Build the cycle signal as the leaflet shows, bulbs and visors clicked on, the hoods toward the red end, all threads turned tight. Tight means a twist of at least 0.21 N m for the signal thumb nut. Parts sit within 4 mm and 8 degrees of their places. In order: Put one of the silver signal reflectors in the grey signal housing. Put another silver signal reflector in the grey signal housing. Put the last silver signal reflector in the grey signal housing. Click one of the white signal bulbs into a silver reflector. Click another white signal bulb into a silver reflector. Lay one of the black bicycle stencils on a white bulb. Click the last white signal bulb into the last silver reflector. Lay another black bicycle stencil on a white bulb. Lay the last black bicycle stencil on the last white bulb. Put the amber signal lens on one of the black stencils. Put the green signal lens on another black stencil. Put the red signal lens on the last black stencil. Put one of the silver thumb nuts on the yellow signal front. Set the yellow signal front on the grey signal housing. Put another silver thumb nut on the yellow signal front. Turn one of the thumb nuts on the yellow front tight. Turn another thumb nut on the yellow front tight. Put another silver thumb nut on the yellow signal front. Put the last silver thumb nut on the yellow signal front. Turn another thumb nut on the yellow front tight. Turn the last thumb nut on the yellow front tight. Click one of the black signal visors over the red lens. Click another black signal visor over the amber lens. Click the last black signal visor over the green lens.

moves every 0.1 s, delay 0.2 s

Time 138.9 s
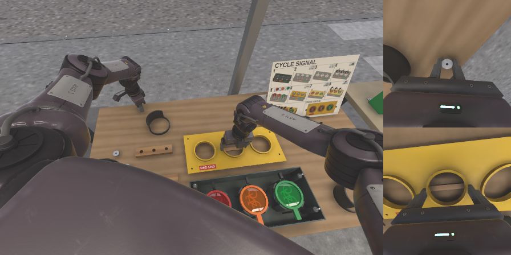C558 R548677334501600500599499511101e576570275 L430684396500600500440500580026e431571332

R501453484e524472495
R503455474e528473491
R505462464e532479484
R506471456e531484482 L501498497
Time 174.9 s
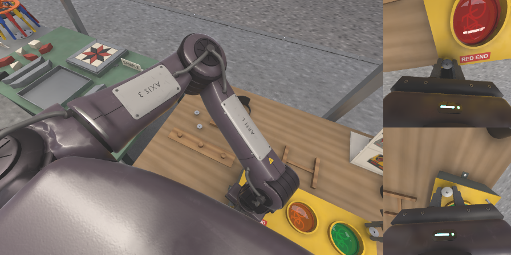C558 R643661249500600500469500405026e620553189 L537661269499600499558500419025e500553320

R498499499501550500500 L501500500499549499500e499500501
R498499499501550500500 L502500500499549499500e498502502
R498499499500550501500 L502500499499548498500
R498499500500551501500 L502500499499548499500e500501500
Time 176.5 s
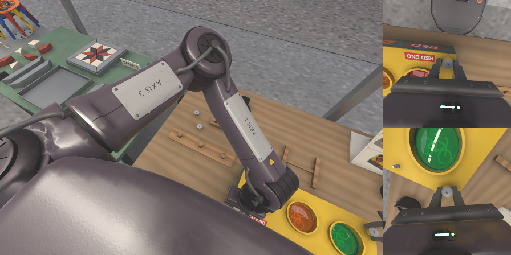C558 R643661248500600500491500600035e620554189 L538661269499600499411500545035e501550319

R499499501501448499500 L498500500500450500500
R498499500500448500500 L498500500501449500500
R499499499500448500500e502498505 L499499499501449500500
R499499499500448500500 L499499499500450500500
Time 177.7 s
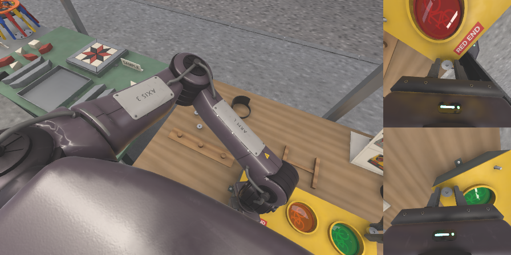C558 R643661248500600500437500423034e620553189 L538661269500600499526499403034e495564322

R498498500500448500500 L499499499500449500500e501501499
R499499499500448500500 L499500499500450501500e502500498
R499499499500448500500 L498500500500450501500e501500499
R499499500501448500500 L499499500501449500500e502498499
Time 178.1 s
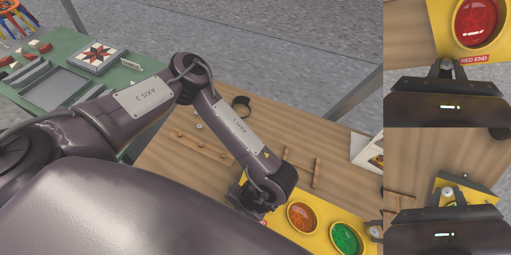C558 R643661248500600500512500401034e620552189 L538661269500600499586500449034e495564322

R498499499500448499500 L499499500500449500500e501500499
R499498499500448499500 L498499499500450500500e501500499
R498499500500448500500 L498500499500450501500e501501499
R498499500500448500500 L499500500500450501500e501501499
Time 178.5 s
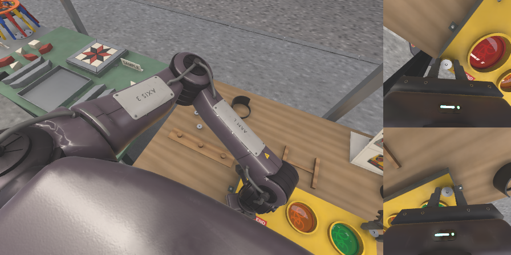C558 R643661248500600500580500440034e620552189 L537661269500600499597500525034e495564322

R499499499500451500486 L499500500500452500486
R499499499500466500500 L499499500500466500500e498505500
R499499499500482500500 L498499499500482500500e503496499
R499498500500492500500 L499499499501493500500
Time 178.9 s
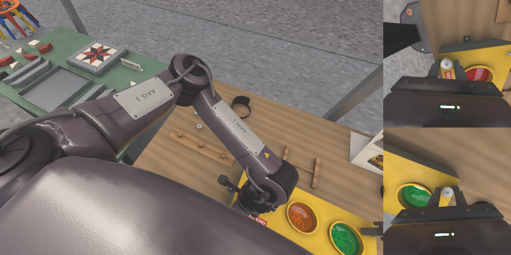C558 R643661248500600500600500510034e620551190 L537661269500600499556501583034e494565322

R498499499 L499499500
hold
R498499499500500500491 L499499500500500500493
L499499500500500500504
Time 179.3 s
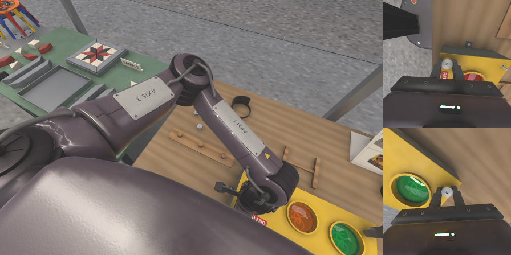C558 R643661249500600500598500521026e620551190 L537661269499600499547501588025e495564322

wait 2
R498499499500523500500e501499503 L499499500500521499500
R498499499500545500500 L499499500500543499500
R498499499500551500500 L499499500500550499500
R498499499500552500500 L499499500500550499500e508482497
R498499499500552500500 L500499500500550499500
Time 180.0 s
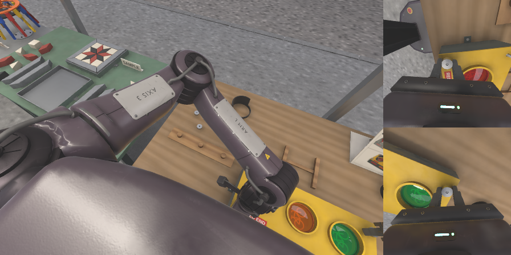C558 R643661249500600500598500478026e620552190 L537661269499600499579501562025e497560321

R498499499500552500500e502499504 L500499500499550499500
R498499499500552500500 L500499500499551499500e504492497
R498499499500552500500 L500499501500551499500
R498499499500552500500 L500499501500550499500e501499499
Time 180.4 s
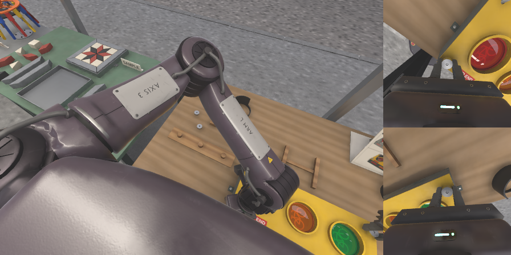C558 R643661249500600500552500415026e620552190 L537661269499600499600501490025e500554320

R498499499500552500500 L501499500499550499500e499500501
R498498500500552500500 L501499500499550499500e499501501
R498498500500552500500 L501499500499551498500e498504501
R498498500501552500500 L501499500499550498500e498500502
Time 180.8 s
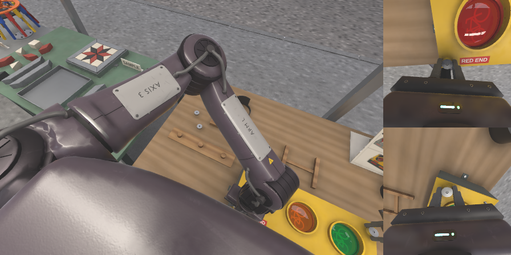C558 R643661248500600500476500403026e620552189 L537661269498600499565501424025e500553319

R498498500501552500500 L501499500499550498500e500498500
R498498500501552500500 L501499500499551498500e500497500
R498498500501552500500 L501499500499551499500e498501502
R498498500501552500500 L501499499499550499500e500500500
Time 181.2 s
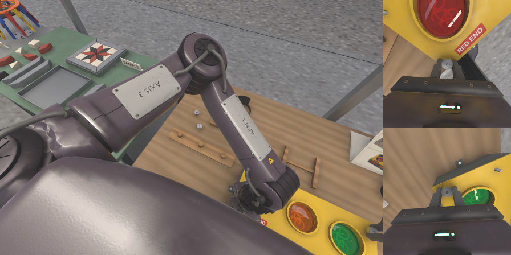C558 R643661248500600500413500450026e620552189 L537661269499600500494500400025e500552319

R498498500500552500500 L501499499499550499500e499500501
R498498500500552500500 L501499499499550499500e499500501
R498498500501552500500 L501499499498550499500e499502500
R498498500501551500500 L501499499498551499500e498503501
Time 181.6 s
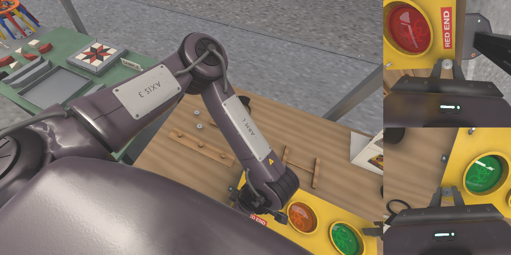C558 R643661248500600500404500527026e620553189 L537661269499600500426499433025e500553319

R498498500500551500500 L501499499499551499500e500500500
R498498500500552501500 L500499499499550499500
R498498500500550501510 L500499499499548499510
R498498500501537500508 L500499499499537499509
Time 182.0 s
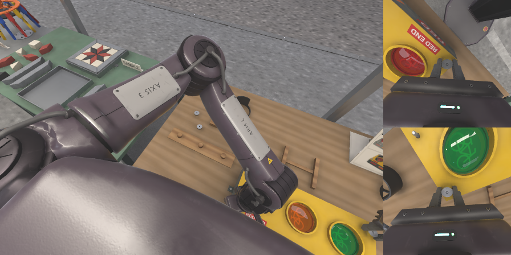C558 R643661248500600500452500588026e620553189 L537661269499600500400499503025e501552319

R498498500501520500500 L500499499500520499500
R499498500500491500500 L500499499500490499500
R499499499500464500500 L500499499499463500500
R499499499500453500500 L499499499500452500500
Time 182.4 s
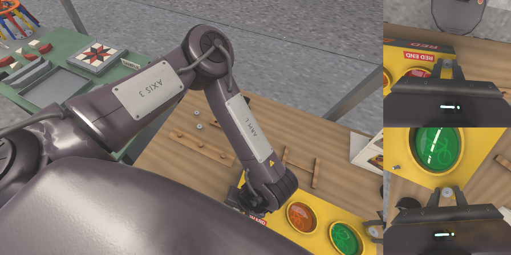C558 R643661249500600500493500600036e620554189 L537661269499600500410499543027e502549318

R499499500500451500500 L498499499501450500500
R499499500500451500500 L498500499500449500500
R498499499500452499500 L499500500500449500500
R498499499500452499500 L499499500500450500500
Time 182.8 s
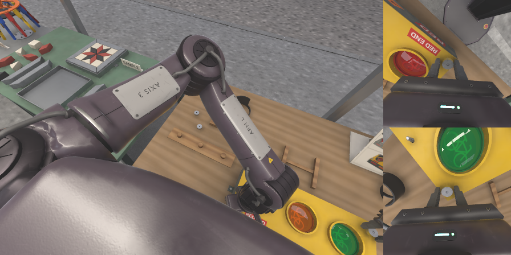C558 R643661249500600500430500571034e620554189 L537661269499600499404499471034e498557321

R499499499500452500500e502498504 L498499500500450500500
R499499500500452500500 L498500500501450501500
R499498501500451499500 L499500500501450501500e500505499
R498499499500451500500 L499499499500450500500e501500499
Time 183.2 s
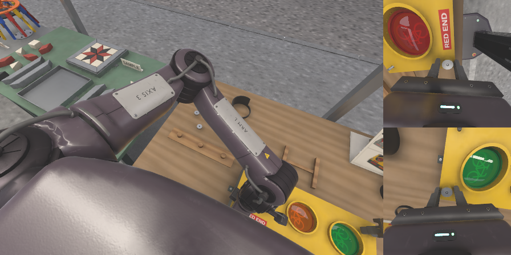C558 R643661248500600500400500505034e620553189 L537661269500600499452499412034e495564322

R499499499500452500500 L499499499500449500500e502497499
R499499499500452499500 L498500499500449500500e501500499
R498498500500451499500 L498500499501450500500e502499499
R498498500500451500500 L498499500500450501500e501501499
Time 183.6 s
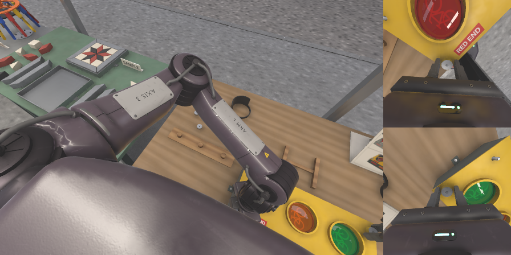C558 R643661248500600500423500436034e620553189 L538661269500600499528499404034e495564322

R499499500500452500500 L499499500500449500500e501500499
R499499499500452500500 L499500500500449500500e500502499
R499499500500452500500 L499499499500450500500e502500498
R499499500500452499500 L498499499500450501500e501501499
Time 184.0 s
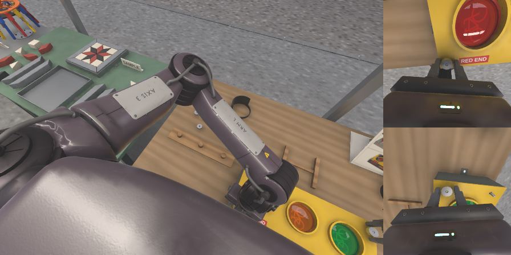C558 R643661248500600500488500401034e620552189 L537661269500600499587500451034e495564322

R498499499500451499500 L498499499500449501500e502498499
R498499499500452500500 L499500500501449500500e501501499
R499499499500452500500 L499500500501450500500e501501499
R499499499500451500500 L498500500500450500500e500500500
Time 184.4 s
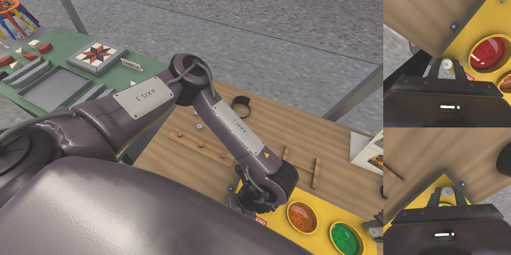C558 R643661249500600500559500419034e620552190 L537661269500600499596501527034e495564322

R499498500500451500500 L499499500500449500500e501498500
R499498500500452500500 L499499499500449501500e501501499
R498499499500452500500 L499499499500450501500e502498499
R498499499500452500500 L498500500500450500500
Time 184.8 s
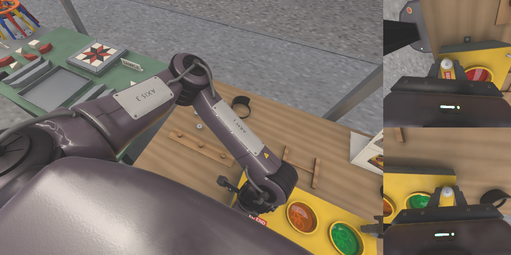C558 R643661249500600500598500481034e620551190 L537661269500600499549501587034e495564322

R499499499500454500486 L498500500500452500486
R499499500500467500500 L498499500500466500500
R498499500501483500500 L499499500500482500500e501503498
R499499500501493500500 L499500499500493500500
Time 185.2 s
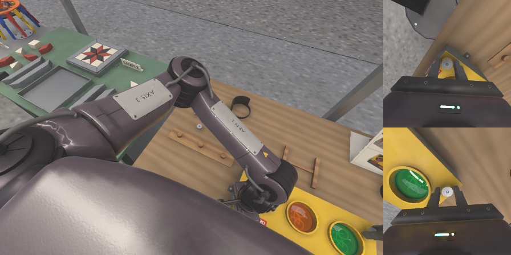C558 R643661248500600500588500548034e620551190 L537661269500600499479501598034e493568322

R499499499
hold
L499500499500500500493
R499499499500500499493 L499500499500500500504
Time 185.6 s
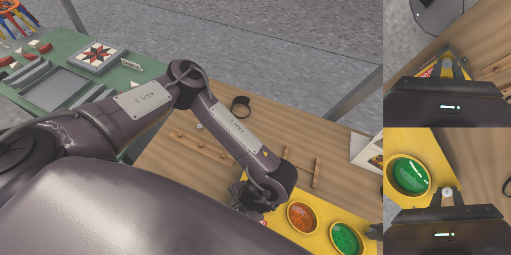C558 R643661248500600501582500557025e620551189 L537661269500600499469501595025e493568322

R499499499500500499504
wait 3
R499499499500522500500 L499500499500523500500
R499499499500544500500 L499500499500546499500
R498499499500551500500e501499504 L499500499500553499500e509482498
R498499499499552500500 L499500500500553499500
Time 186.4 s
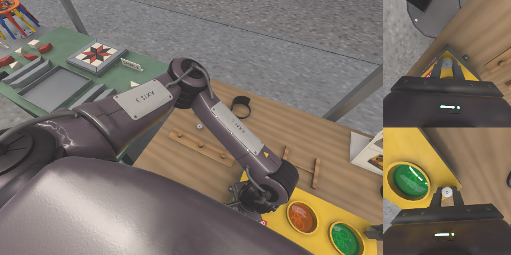C558 R643661249500600501596500527025e620551189 L538661269499600499504501600025e495565322

R498499499500552500500 L499500500500554499500
R498499499500552500500 L499500500500554499500
R498499499500552501500 L499500500499553499500e509480495
R498499499500552501500 L500499500499553499500
